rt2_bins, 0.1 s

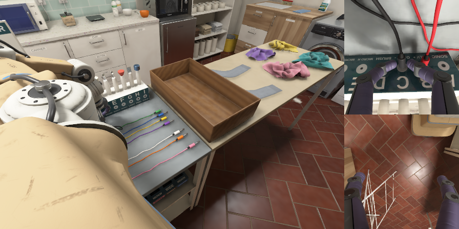R 365 -367 252, 0 0 -100, 0 100 0, 126, tips 0 -74 146, 0 74 147. L 97 724 50, 1 46 -89, -100 2 0, 17, tips 0 17 145, 0 -16 146. Base. Head 55 44. Camera 64 69 589, 41 59 -70, 82 -57 0

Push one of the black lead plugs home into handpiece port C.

0 128 128 128 128 128 128 0 128 128 128 128 128 128 128 128 128 128 128 128 212 128 128 128 128 127 129 128 128 128 128 128
